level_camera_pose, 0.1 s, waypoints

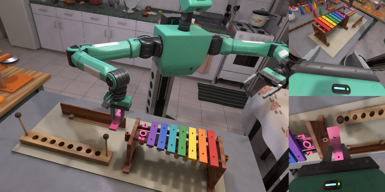R -65 577 588, 0 100 0, -98 0 20, 31. L 601 453 733, -76 59 -29, -36 0 93, 110. Base. Camera 811, 6 60 80, 100 -10 0
R484644397500600500402500520031 L650613433424559471464500593110 B500500500

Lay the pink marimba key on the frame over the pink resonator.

R502644391500600500401500517024
